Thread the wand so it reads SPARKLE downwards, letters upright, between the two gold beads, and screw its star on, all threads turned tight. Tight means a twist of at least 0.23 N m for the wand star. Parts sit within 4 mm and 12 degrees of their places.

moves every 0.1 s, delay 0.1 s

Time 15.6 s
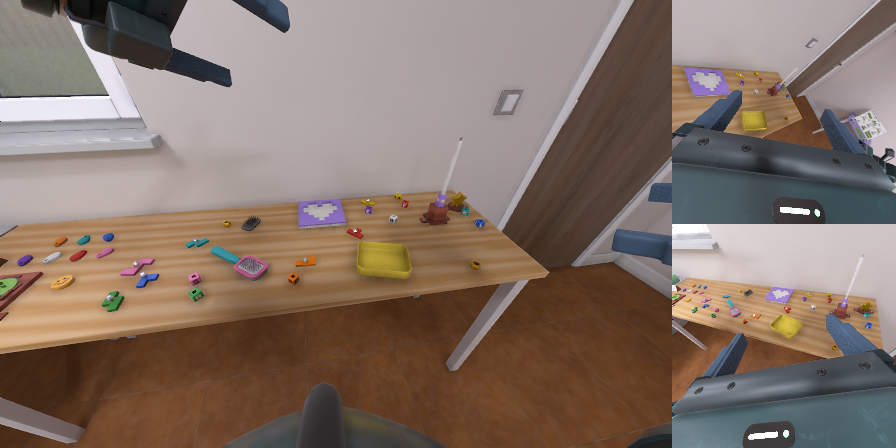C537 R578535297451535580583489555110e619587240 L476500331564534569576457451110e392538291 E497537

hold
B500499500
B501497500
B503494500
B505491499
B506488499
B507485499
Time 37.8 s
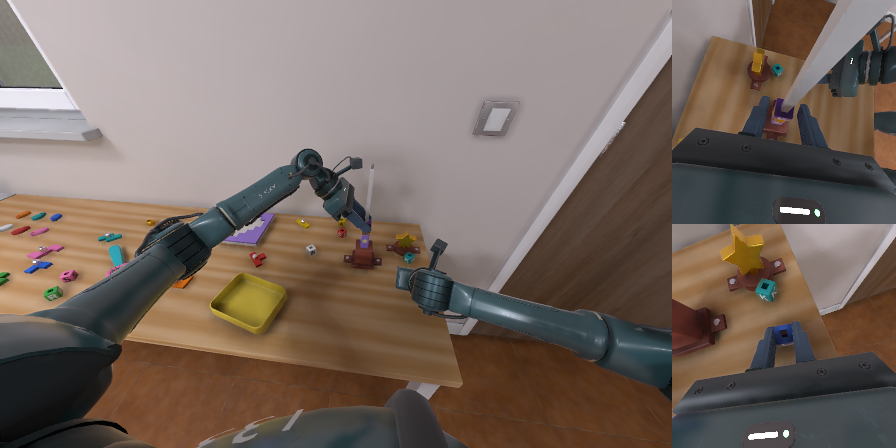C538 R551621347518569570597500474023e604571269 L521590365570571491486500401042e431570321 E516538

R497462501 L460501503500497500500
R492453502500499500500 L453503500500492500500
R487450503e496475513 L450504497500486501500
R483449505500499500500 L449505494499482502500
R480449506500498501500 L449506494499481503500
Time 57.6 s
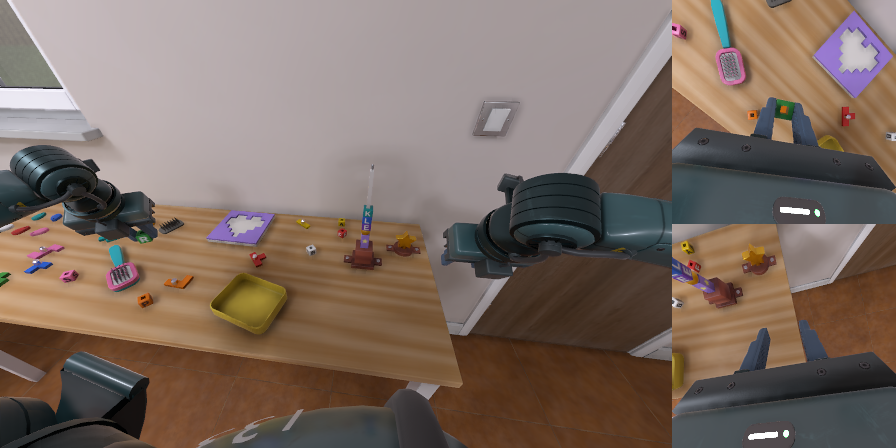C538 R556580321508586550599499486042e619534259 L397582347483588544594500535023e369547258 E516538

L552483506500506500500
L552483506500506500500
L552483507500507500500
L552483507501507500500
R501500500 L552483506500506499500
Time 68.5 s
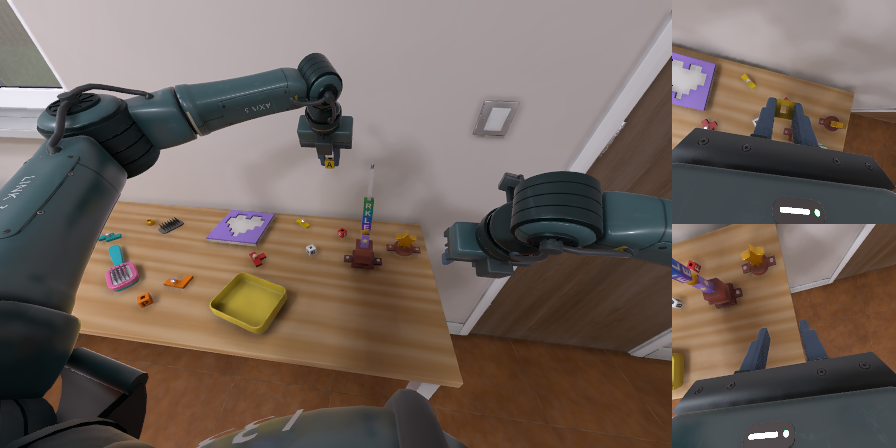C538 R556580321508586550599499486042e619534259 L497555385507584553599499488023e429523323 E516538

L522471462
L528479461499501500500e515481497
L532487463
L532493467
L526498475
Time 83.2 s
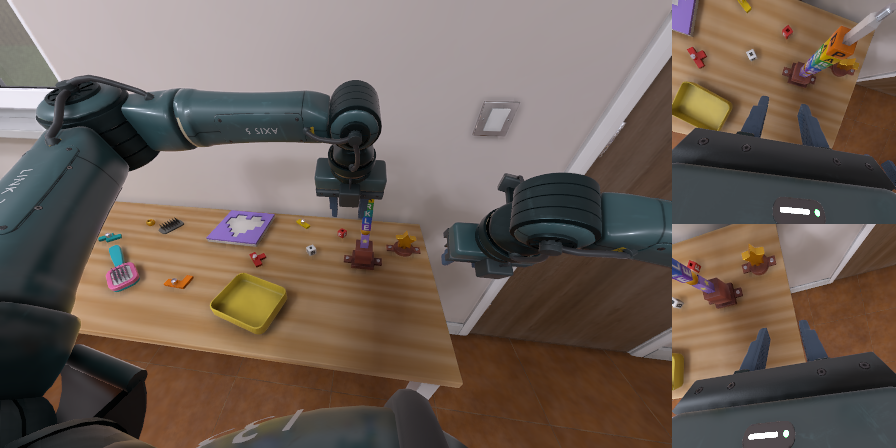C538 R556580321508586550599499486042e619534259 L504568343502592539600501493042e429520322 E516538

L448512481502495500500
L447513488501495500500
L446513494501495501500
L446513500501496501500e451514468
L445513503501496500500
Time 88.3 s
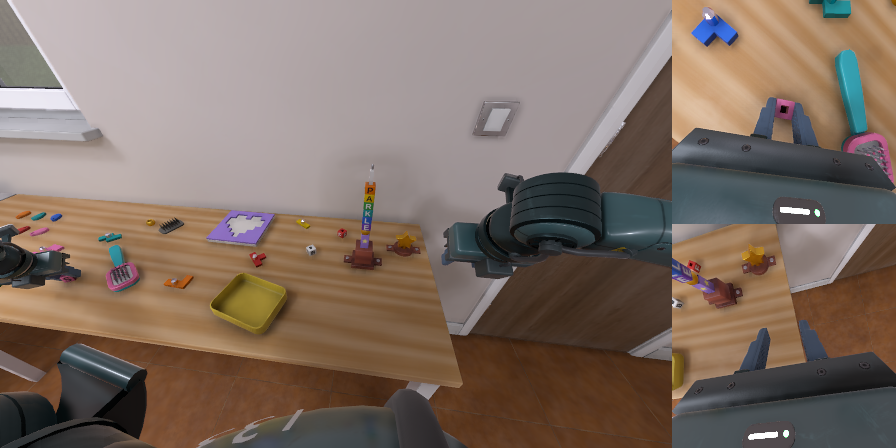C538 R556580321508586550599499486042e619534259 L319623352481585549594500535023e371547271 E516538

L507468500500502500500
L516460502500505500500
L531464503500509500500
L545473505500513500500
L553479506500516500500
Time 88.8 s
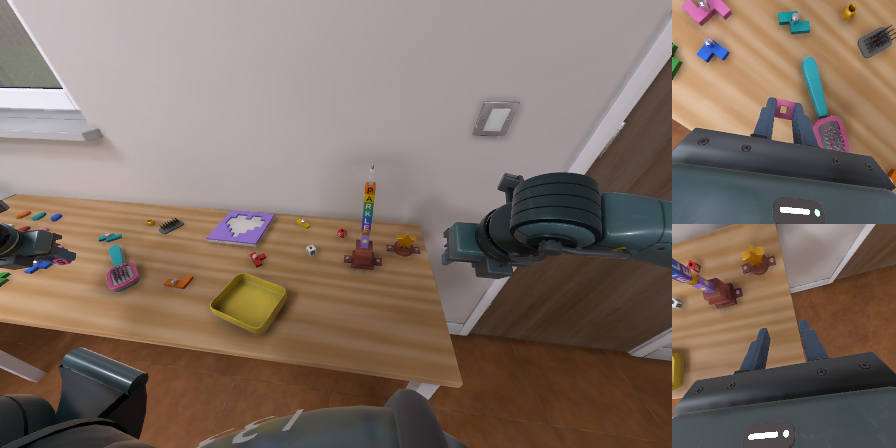C538 R556580321508586550599499486042e619534259 L329605353486585551597501526023e369548260 E516538

L556481506500517499500
L556482506500517499500
L557483506500517499500
L557483506500517499500
L556483506500517499500
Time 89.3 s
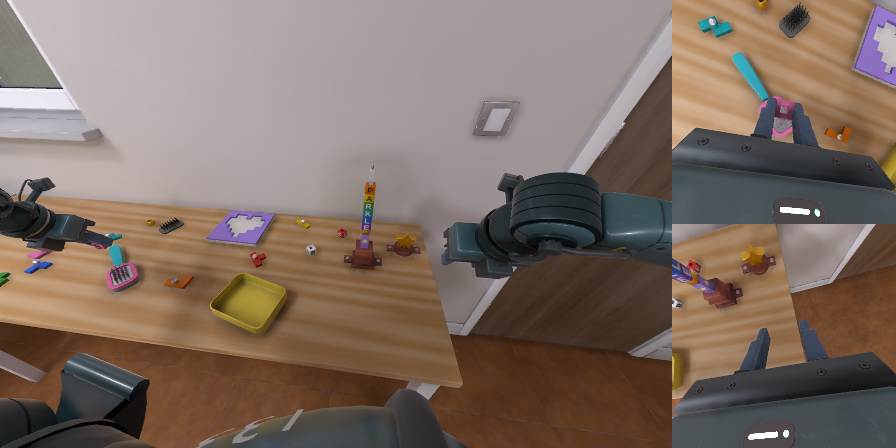C538 R556580321508586550599499486042e619534259 L358595356502585553600501495023e368548253 E516538

L556482506500518499500
L556482505500517499500e501502511
L556482505500517500500
L555482505500517500500
L555482504499517500500
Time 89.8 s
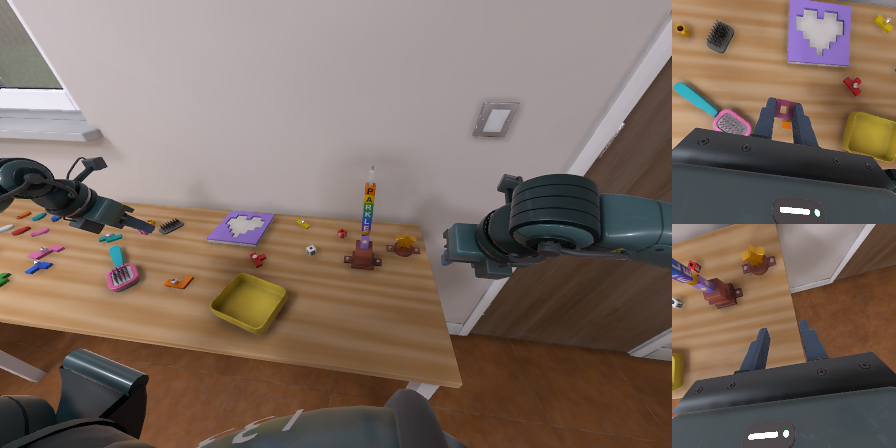C538 R556580321508586550599499486042e619535259 L388585358518585550593501464023e369548257 E516538

L555482504500517499500
L555482505500517499500
L555482505500517499500
L555482504500516500500
L554482503500516500500
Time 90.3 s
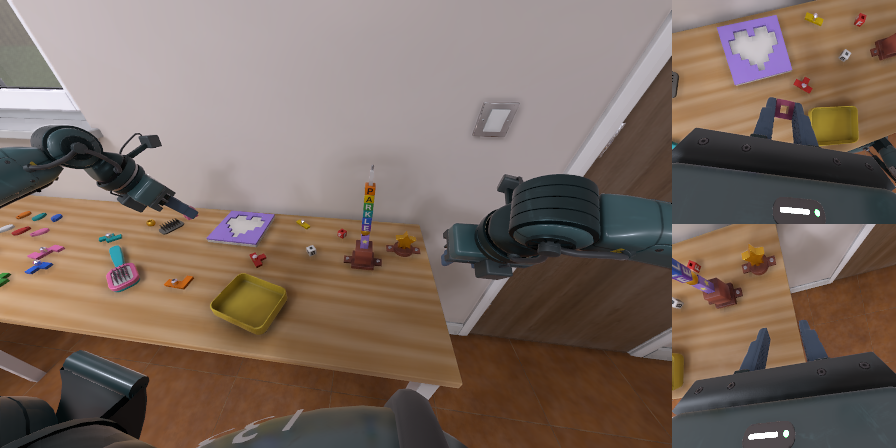C538 R556580321508586550599499486042e619535259 L418575360533585542578501437023e370544269 E516538

L554482503500517500500
L554482504500517499500
L555482504500516499500
L554481504500516500500
L554481503500517500500e525483537
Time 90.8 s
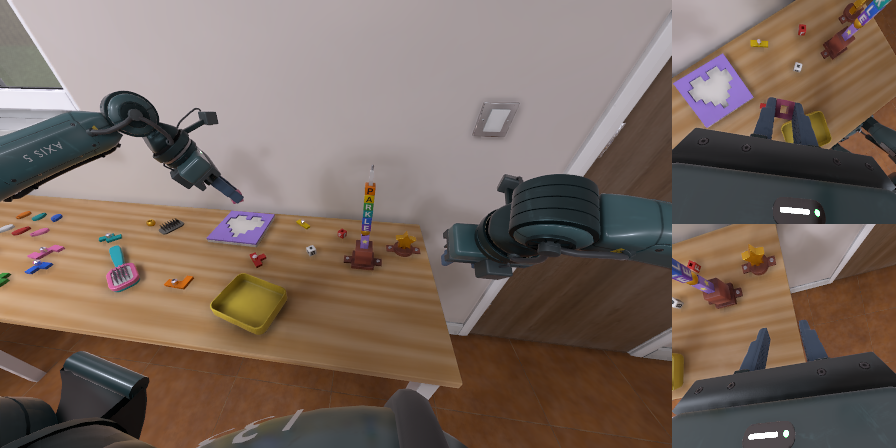C538 R556580321508586550599499486042e619535259 L448566362544585529555501416023e378538287 E516538

L554481503500517500500e527483535
L553481503500516500500e530483533
L554483503500516499500
L553482504500516499500
L553482503500517500500
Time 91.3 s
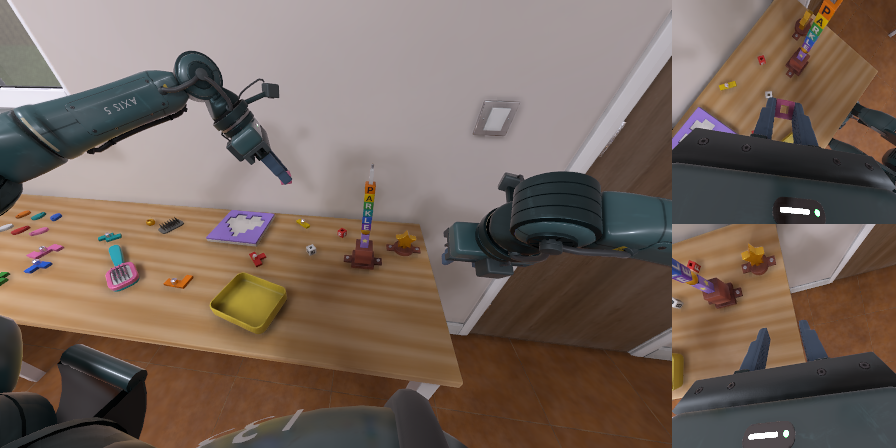C538 R556580321508586550599499486042e619534259 L477555363551585514526500403023e394529305 E516538

L553482503500517500500
L553482503500516500500
L551482503500515499500
L547484502500514499500
L536488502500511500500
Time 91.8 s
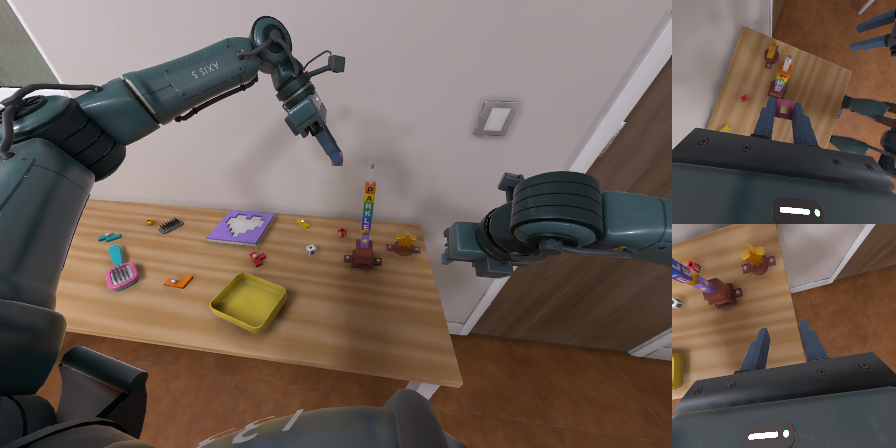C538 R556580321508586550599499486042e619534259 L505545364553585498496500400023e419523320 E516538

L523492501500508500500
L510496500
L503499500
hold
hold
L508501501501500500500e505496500
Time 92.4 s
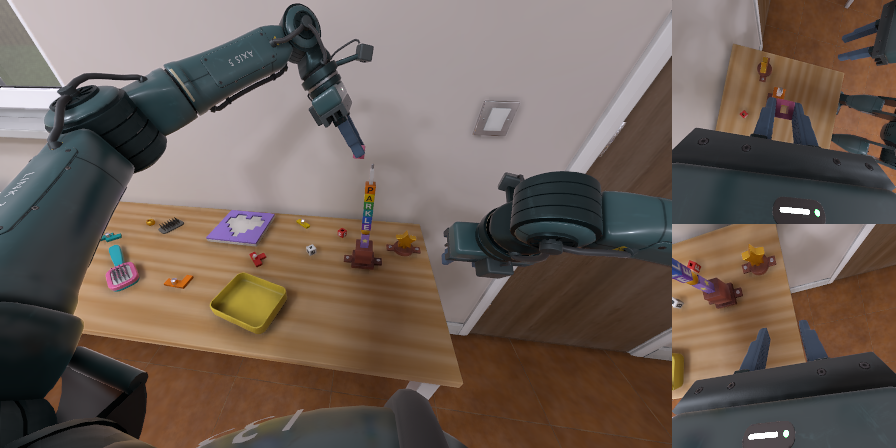C538 R556580321508586550599499486042e619534259 L514542364553585492486500401023e432521323 E516538

L516502502502500500500
L519504502
L517508502501499500500
L510511501
L503512500
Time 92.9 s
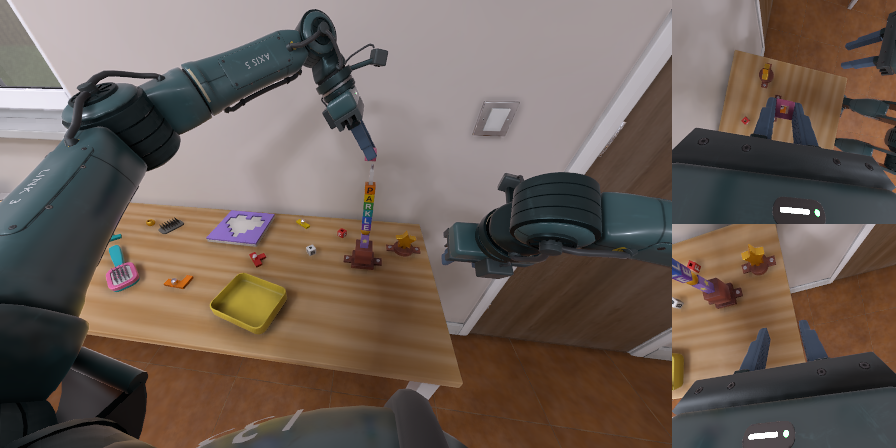C538 R556580321508586550599499486042e619534259 L521544365553585494487502401023e437520323 E516538

L500513500
L500514500
L500518500
L500520500
L499519500
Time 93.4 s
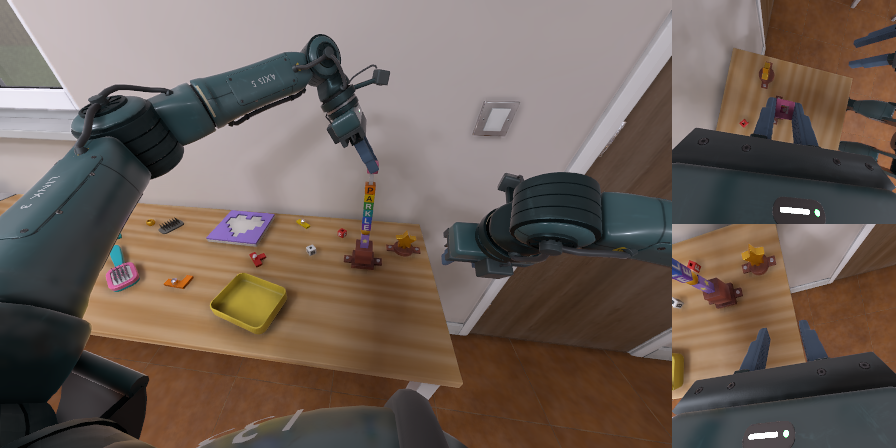C538 R556580321508586550599499486042e619534259 L522552365553585495487502401023e435524324 E516538

L499514500
L500508500
hold
L500500500500501501500
hold
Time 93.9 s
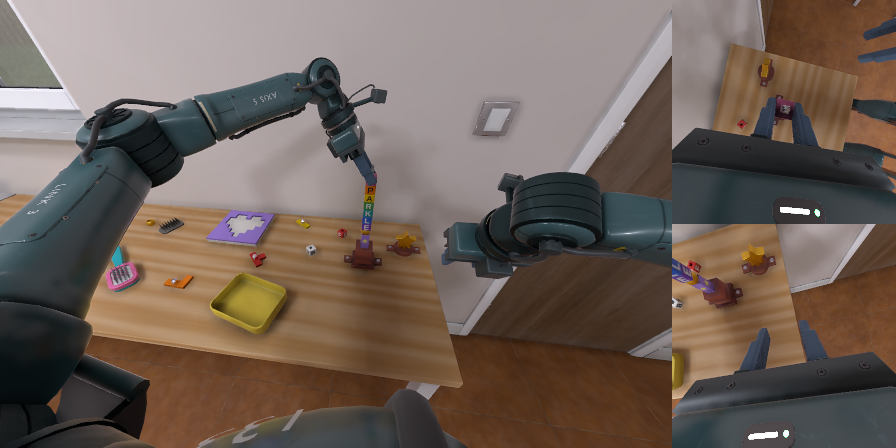C538 R556580321508586550599499486042e619534259 L522558365553585495487502401023e434527325 E516538

L500501500500500500500
hold
hold
hold
L500500500500500500508
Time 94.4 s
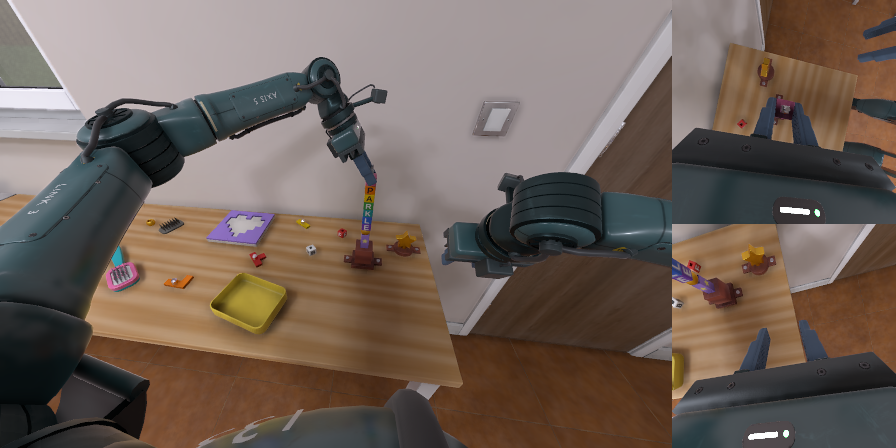C538 R556580321508586550599499486042e619534259 L522558365552585495486502401023e434527325 E516538

hold
hold
L501500500
L498500500500500500511
L492500501
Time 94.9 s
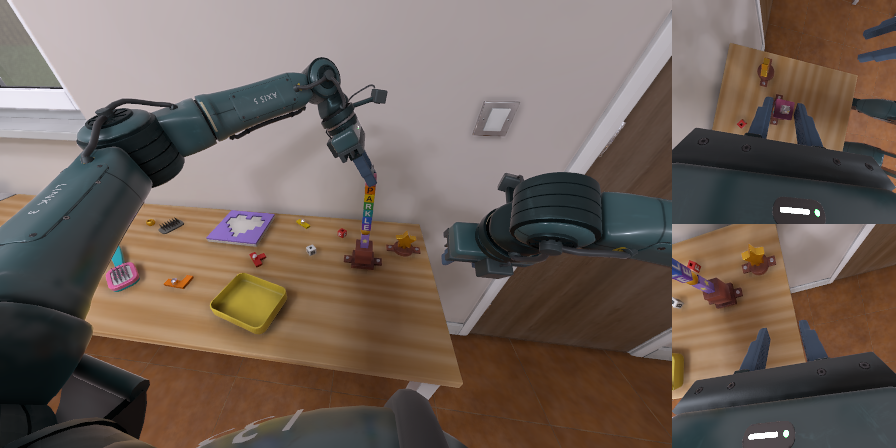C538 R556580321508586550599499486042e619534259 L521558365552585495486502401040e434527325 E516538

L483500502
L474500504
L469500502
L469500498
L474499495
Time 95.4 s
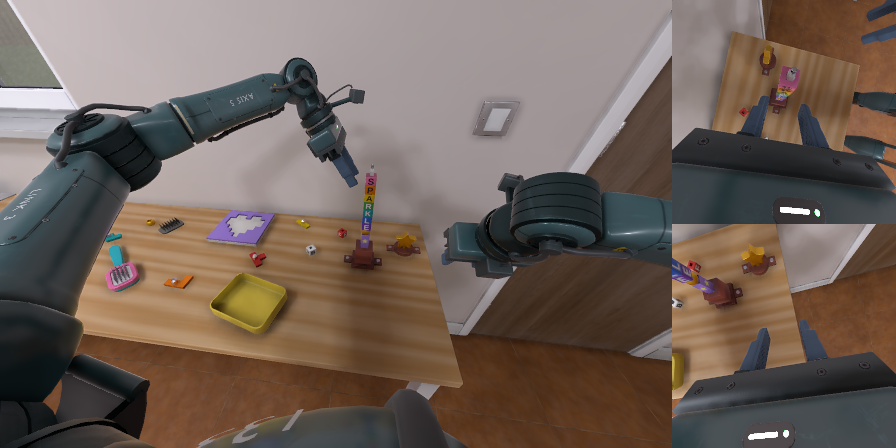C538 R556580321508586550599499486042e619534259 L510558366552585495487502401042e426528323 E516538

L481499494
L489500495
L495500498
hold
L500500500
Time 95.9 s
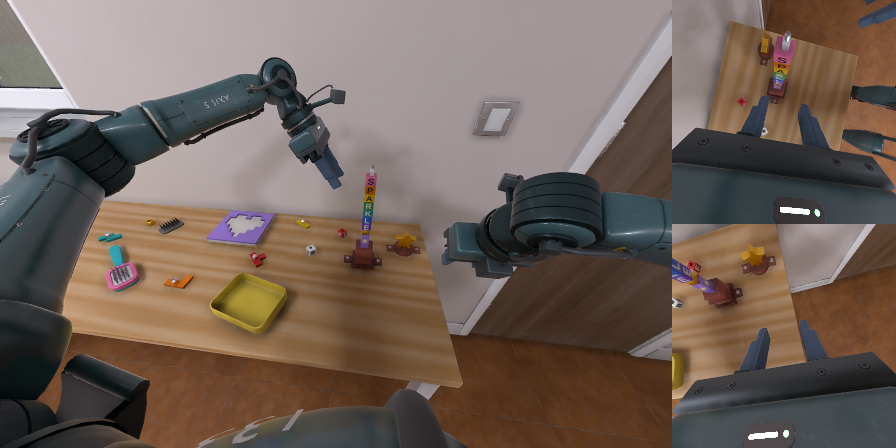C538 R556580321508586550599499486042e619534259 L502558364553585495487502401042e418529321 E516538

hold
B500501501
B500506503
B500512507
B500519511
B501524515
B501529518
